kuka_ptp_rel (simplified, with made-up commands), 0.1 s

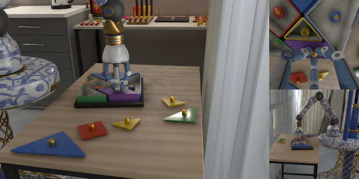R joints -19 30 -16 118 14 34 9, 460 41 62, 0 0 -100, 97 -26 0, 10, tips 0 -13 146, 10 6 146, -12 7 146. Torso joints 487. Base. Camera 698 -759 409, -20 90 -40, 98 20 -3

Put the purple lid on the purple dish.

GRIP(11.6)
SET_index({index_x 2.3, index_y 0.7, index_z 0.2})
SET_middle({middle_x -2.3, middle_y 0.7, middle_z 0.3})
